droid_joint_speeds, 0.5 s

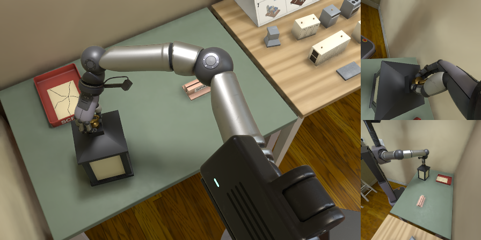R joints 128 62 40 77 -39 -70 -75, 500 -323 1055, -3 -10 -99, 31 95 -10, 18, tips 13 24 104, 18 53 105, 3 56 105, -10 48 102. Torso joints 836. Base. Camera 156 174 2002, 11 -50 -86, -98 -19 -1

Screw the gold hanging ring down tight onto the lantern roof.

[0.88, -0.22, -1.02, 0.77, -1.06, 0.92, 2.78, 0.97, 0.000, 0.000, 0.000, 0.000, 0.000, 0.000, 0.000, 0.000, 0.000, 0.000, 0.000, 0.000, 0.001, 0.000, 0.000, 0.002]
